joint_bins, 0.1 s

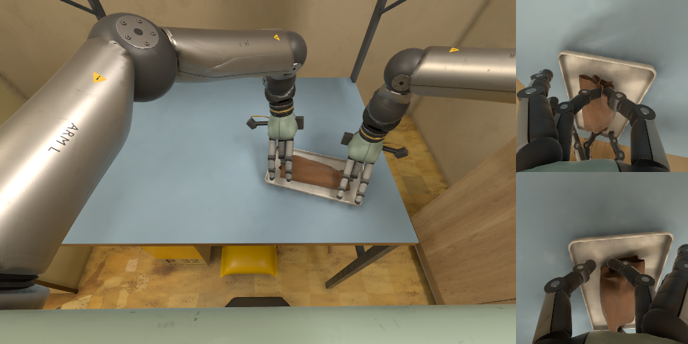R joints 106 46 -120 104 -69 7 -16, 513 -272 24, -2 2 -100, -95 30 2, 17, tips 0 -18 145, 23 103 129, 0 16 147, -23 101 131. L joints 100 -10 -120 55 -66 43 -37, 548 -87 40, -26 -14 -95, 93 -28 -22, 0, tips 0 11 143, 23 -78 145, 0 -6 144, -23 -78 145. Torso joints 680. Base. Camera 128 -3 575, 57 0 -82, -1 -100 0

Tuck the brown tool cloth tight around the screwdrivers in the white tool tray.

128 128 128 128 128 128 128 34 128 128 128 128 128 128 128 128 128 128 128 128 128 128 128 128 128 128 128 0 128 128 128 128 128 128 128 128 128 128 128 128 128 128 128 128
